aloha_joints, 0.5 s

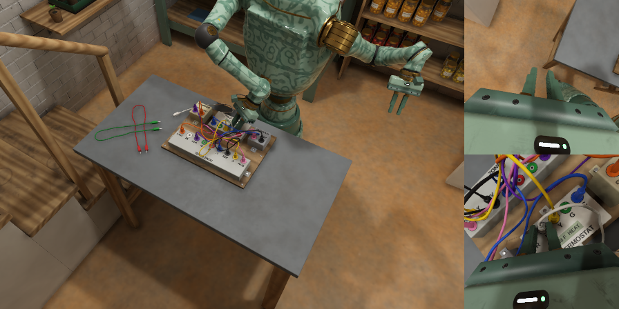R joints 95 -13 -126 98 -151 97 -67, 407 32 64, 54 -20 -82, -35 -94 0, 20. L joints -46 9 103 138 131 -126 26, 59 533 240, 48 18 -86, 34 -94 0, 20. Torso joints 364. Base. Camera 1137 643 1195, -44 -38 -81, -65 76 0
[-0.794, 0.161, 1.804, 2.400, 2.281, -2.202, 0.459, 0.18, 1.665, -0.219, -2.205, 1.703, -2.632, 1.693, -1.168, 0.18, 0.364, 0.000, 0.000, 0.000]

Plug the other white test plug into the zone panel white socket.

[-0.794, 0.160, 1.804, 2.400, 2.281, -2.202, 0.458, 0.18, 1.732, -0.234, -2.163, 1.773, -2.595, 1.745, -1.162, 0.18, 0.364, 0.000, 0.000, 0.000]
